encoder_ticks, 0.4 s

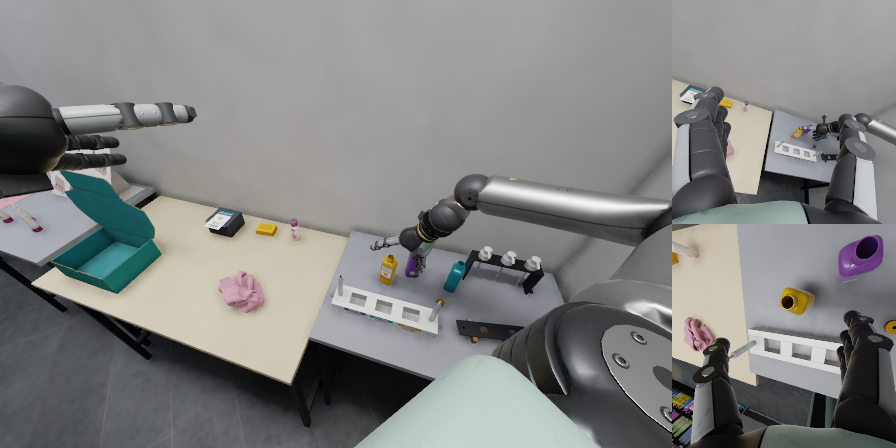R joints 96 94 -109 116 -55 -9 -117, 462 -467 1035, 39 9 -92, -64 -69 -34, 126, tips 0 -75 145, 23 74 147, 0 74 147, -23 74 147. L joints 94 45 -46 127 -65 -7 -126, 514 3 1493, 57 -75 -33, -68 -66 32, 126, tips 0 76 145, 23 -74 147, 0 -74 147, -23 -74 147. Torso joints 875. Base. Camera 126 -45 1610, 64 -39 -66, -52 -86 0
3138,3117,809,3370,1428,1944,721,126,0,-75,145,23,74,147,0,74,147,-23,74,147,3117,2563,1526,3493,1305,1964,610,126,0,76,145,23,-74,147,0,-74,147,-23,-74,147,875,0,0,2048

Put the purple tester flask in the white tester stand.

3154,3041,833,3347,1291,1867,768,126,0,-75,145,23,74,147,0,74,147,-23,74,147,3111,2565,1525,3498,1308,1960,609,126,0,76,145,23,-74,147,0,-74,147,-23,-74,147,879,0,0,2048
